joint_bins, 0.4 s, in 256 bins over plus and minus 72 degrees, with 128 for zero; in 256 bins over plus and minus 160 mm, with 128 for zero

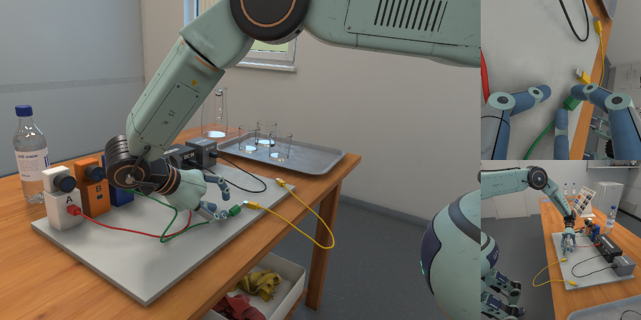R joints -21 71 67 137 -80 32, 486 31 36, -23 -78 -59, -91 -5 41, 29, tips 0 -23 147, 20 11 146, -19 12 146. Torso joints 291. Base. Camera 95 548 389, 52 -78 -34, -82 -56 5

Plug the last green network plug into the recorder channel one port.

128 131 113 136 114 126 57 128 128 128 128 128 128 127 128 128 128 128 128 128
